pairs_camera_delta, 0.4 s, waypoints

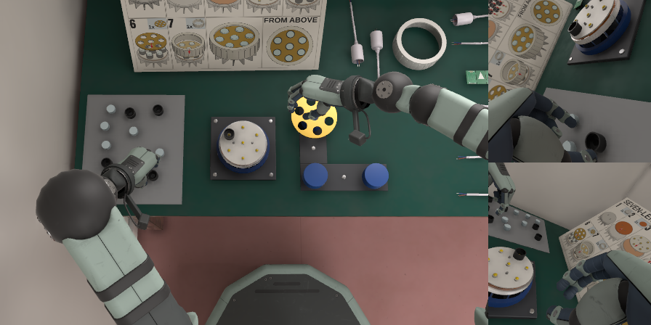R 112 -103 1026, -33 37 87, -81 -58 -6, 17, tips 12 25 104, 20 55 105, 5 55 105, -9 34 55. L -198 22 1081, -1 23 97, -49 85 -21, 20, tips 13 -17 104, 13 -62 105, 5 -37 62, -8 -34 55. Base. Camera 1106, 1 -23 -97

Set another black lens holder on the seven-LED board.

R: position x=+0 y=+0 z=+0 grip=+1 thumb thumb_x=+0 thumb_y=+0 thumb_z=+0 index index_x=+0 index_y=+0 index_z=+0 middle middle_x=+0 middle_y=+0 middle_z=+0 ring ring_x=+0 ring_y=+0 ring_z=+0 | L: position x=+0 y=+2 z=+12 thumb thumb_x=+0 thumb_y=-1 thumb_z=+0 index index_x=+0 index_y=+0 index_z=+0 middle middle_x=-1 middle_y=+0 middle_z=+0 ring ring_x=+0 ring_y=+0 ring_z=-1 | base forward=+0 left=+0 turn_left=+0.0
